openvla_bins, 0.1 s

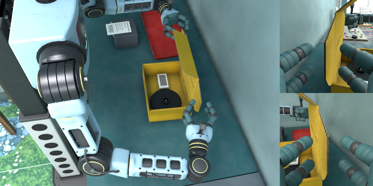R 205 49 974, 15 -82 55, 99 10 -11, 35, tips 19 -25 131, 19 26 131, -19 26 131, -19 -25 131. L 168 -250 1177, 35 77 -53, -94 31 -17, 34, tips 19 25 131, 19 -25 131, -19 -25 131, -19 25 131. Base. Camera 1022, -1 -56 -83

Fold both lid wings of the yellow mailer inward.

128 128 128 128 128 128 80 128 128 128 128 128 128 128 128 128 128 128 128 128 128 128 128 128 128 79 128 128 128 128 128 128 128 128 128 128 128 128 128 128 128
